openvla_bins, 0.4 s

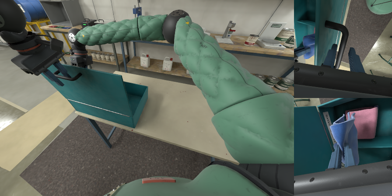R -384 -133 640, -10 88 47, 29 -42 86, 9. L -322 -72 396, 5 57 82, -30 79 -53, 29. Base. Head -12 46. Camera 623, 0 -69 -72

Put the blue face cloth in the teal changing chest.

120 151 128 118 125 131 11 128 128 128 128 128 128 67 128 128 128 128 128
